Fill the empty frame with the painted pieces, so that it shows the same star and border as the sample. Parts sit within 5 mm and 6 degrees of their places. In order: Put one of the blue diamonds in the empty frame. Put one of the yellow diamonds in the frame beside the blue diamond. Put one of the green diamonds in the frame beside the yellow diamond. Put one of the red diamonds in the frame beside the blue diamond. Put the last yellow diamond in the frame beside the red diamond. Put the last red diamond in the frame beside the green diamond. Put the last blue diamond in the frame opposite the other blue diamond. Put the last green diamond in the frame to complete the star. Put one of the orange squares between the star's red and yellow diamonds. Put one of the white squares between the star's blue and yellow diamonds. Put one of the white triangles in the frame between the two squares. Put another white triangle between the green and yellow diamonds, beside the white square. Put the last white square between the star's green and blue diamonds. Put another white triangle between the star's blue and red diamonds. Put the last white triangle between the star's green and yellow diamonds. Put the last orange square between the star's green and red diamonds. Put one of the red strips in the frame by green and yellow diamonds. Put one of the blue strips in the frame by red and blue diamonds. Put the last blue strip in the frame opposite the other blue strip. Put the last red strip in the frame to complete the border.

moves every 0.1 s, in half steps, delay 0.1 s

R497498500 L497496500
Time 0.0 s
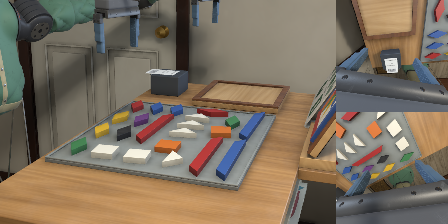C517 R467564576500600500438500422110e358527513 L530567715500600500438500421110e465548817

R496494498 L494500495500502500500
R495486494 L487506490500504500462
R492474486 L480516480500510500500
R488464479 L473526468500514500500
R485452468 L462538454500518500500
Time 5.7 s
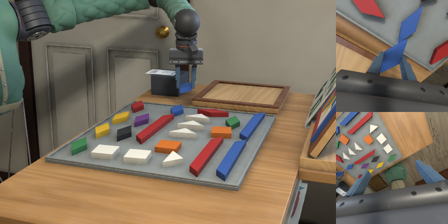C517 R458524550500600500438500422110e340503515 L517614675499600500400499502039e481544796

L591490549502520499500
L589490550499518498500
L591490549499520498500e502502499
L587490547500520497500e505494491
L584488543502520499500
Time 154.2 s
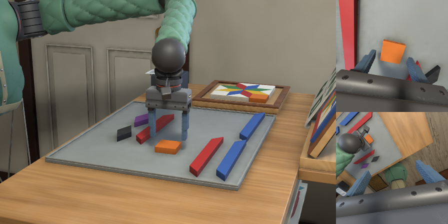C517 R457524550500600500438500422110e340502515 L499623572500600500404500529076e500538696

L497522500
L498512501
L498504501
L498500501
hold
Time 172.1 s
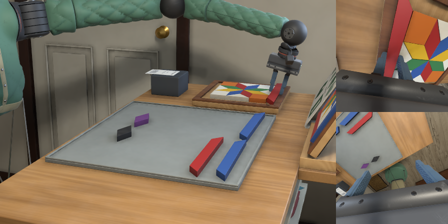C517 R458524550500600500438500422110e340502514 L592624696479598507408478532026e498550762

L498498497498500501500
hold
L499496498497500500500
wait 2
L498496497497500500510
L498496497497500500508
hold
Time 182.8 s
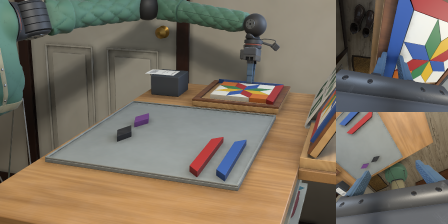C517 R457524550500600500438500422110e340503514 L575624733493597479468478408026e471559812

L497496500500500500510
L497496500500500500508
hold
hold
hold
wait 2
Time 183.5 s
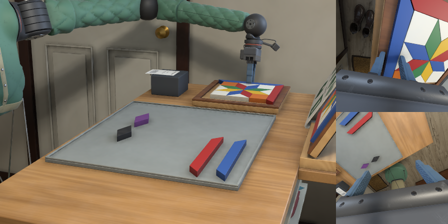C517 R458524550500600500438500422110e340503514 L575624733493597479468478408034e471559812

hold
L497486500
L496476495
L493468478500502497500e515484481
L487466454500508497500
L482470425502516496500
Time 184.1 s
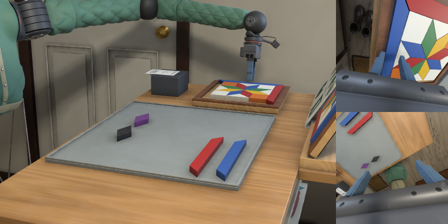C517 R458524550500600500438500422110e340503514 L575620730494598479466478408034e472556811

L478484406502520496511
L478490396501524494500
L478492393502528493500e543478438
L476494394502528493500e546472432
L475494393502528493500
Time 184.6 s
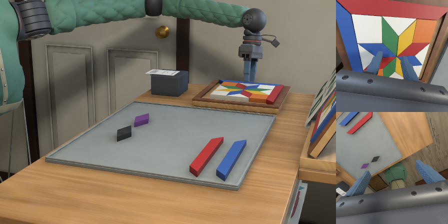C517 R458524550500600500438500422110e340503514 L570617704494598482446482418045e480551799

L476494394501528494500
L475496390501530494500
L475496393502528493500e543476416
L474494388502530493500
L478492393502528496500
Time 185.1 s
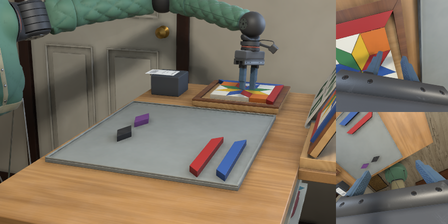C517 R458524550500600500438500422110e340502514 L564617674496599486425487435045e490545781

L478496396502528496500
L477496392502528493500e535484402
L475496390502528493500e533484396
L475492390502530496500e531490393
L477494392502530496500e528496390
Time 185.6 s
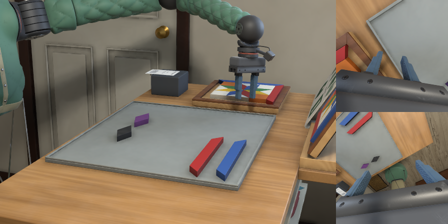C517 R458524550500600500438500422110e340503515 L558617645497599489410492457045e498541758

L477496392502528496500e524496388
L476496394502528496500
L476494394504528495500
L475494393504530495500e512504379
L475494390503530498500e507504375
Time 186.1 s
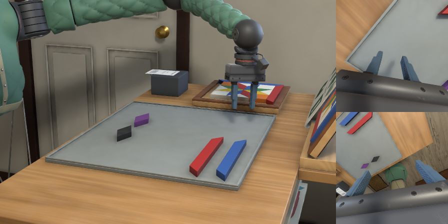C517 R458524550500600500438500422110e340502515 L553617616498600493402497483045e502539731

L478494393503528498500e501506380
L476496394502528496500e498512377
L476496394502528496500e494520378
L476494394503530498500e488518373
L478494400503528498500
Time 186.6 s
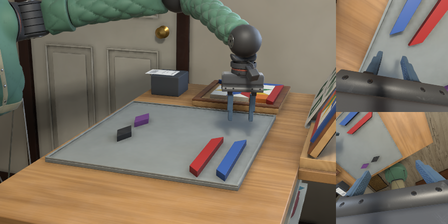C517 R458524550500600500438500422110e340502515 L547616587498600497400499510045e501539703

L478496413503526498500
L484498434502522496500
L489494453500518497500
L493496475502512499500
L496498488
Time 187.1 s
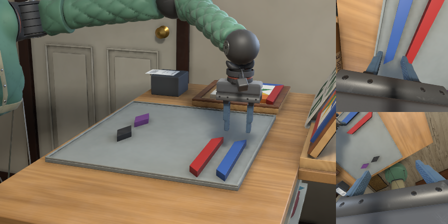C517 R457524549500600500438500422110e340502515 L544616568500600499404500529045e499541687

hold
L498496501
hold
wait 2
L500498503
L501498504
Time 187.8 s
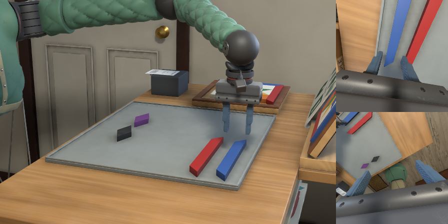C517 R457524549500600500438500422110e340502515 L544616567500600500405500532045e498542685

hold
hold
hold
L494502489e491512462
L489510473
L480514452
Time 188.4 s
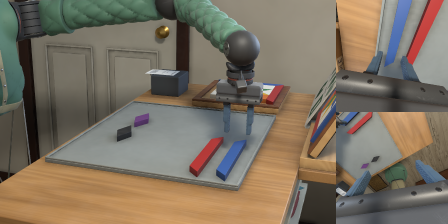C517 R457524550500600500438500422110e340502515 L544617566500600500405500532045e498542684

L475518438
L476518446
L484520467
L493522488e487528460
L496524498
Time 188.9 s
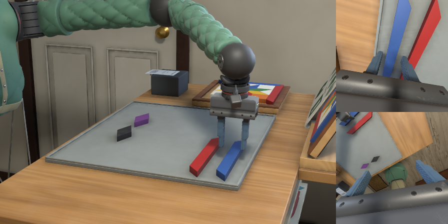C517 R457524549500600500438500422110e340502515 L539623553500600500405500531045e494547671

L498518501
L498512501
L498506501
hold
L500498503
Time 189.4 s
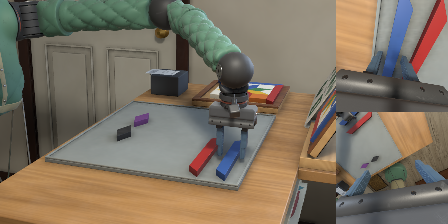C517 R457524549500600500438500422110e340502515 L539628552500600500405500532045e494549670

L500496503500500500473
hold
hold
hold
hold
hold
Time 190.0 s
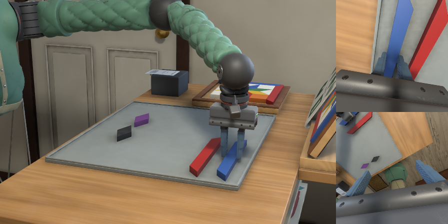C517 R457524549500600500438500422110e340502515 L539628553500600500405500532026e494549670

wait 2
L497488502
L498476504
L500458510500504500500
L501446524502510499500e498488501
L504446555502520499500e509478531
L511454585503528500500e518482559
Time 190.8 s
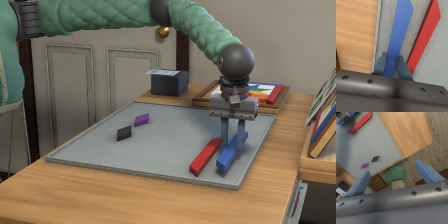C517 R457524549500600500438500422110e340502515 L539621555500600500406500535026e495545673

L514474603504532499500e522494571
L516486609504536499500e522498577
L515494610506538501500
L513496609506538501500
L513498611506538501500e513506576
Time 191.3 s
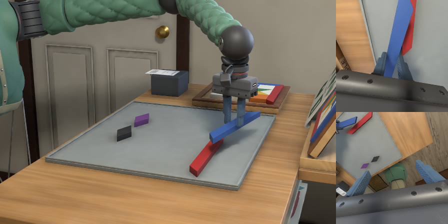C517 R457524550500600500438500422110e340502515 L543615583502600504424499564026e501539704

L513496609507536502500
L513494609507536502500
L512496607506536501500e504508573
L512496607506538501500e501508573
L513496609507538502500e498510572
